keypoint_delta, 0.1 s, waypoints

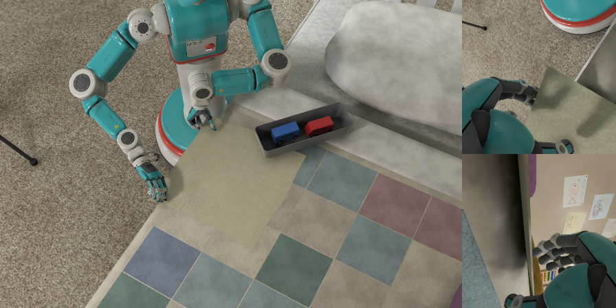R -248 1307 698, 7 65 -75, 71 -56 -42, 39, tips 10 6 82, 15 55 83, 3 56 83, -8 56 80, -18 57 72. L -125 1305 909, 39 81 -43, 71 -56 -42, 39, tips 11 -6 82, 15 -56 83, 4 -55 82, -6 -26 44, -14 -26 39. Camera 1308, -4 85 53, 100 5 0

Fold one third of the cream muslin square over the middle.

R500505500512497494512482494t500500500i500502500m500500500r500500500l499501500 L500505501514481491514495491t500500501i500500500m500500500r500500500l500500499
